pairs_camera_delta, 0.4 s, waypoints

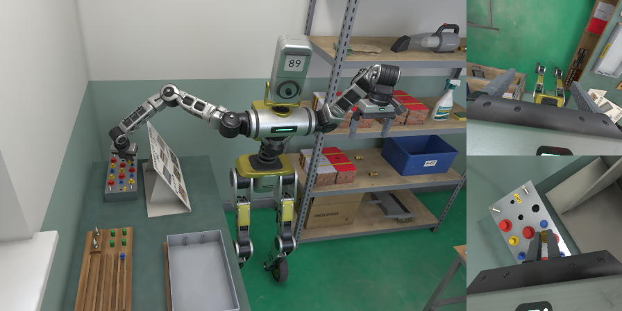R -507 17 1705, -3 50 86, 99 10 -3, 12. L 453 -70 1177, -7 83 56, -97 6 -21, 110. Base. Camera 1109, 7 -83 -56

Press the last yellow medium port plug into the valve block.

R: position x=-7 y=-28 z=+65 rotation rx=-1.1 ry=+10.4 rz=+6.8 grip=-12 | L: position x=+0 y=+0 z=+0 | base forward=+0 left=+0 turn_left=+0.0
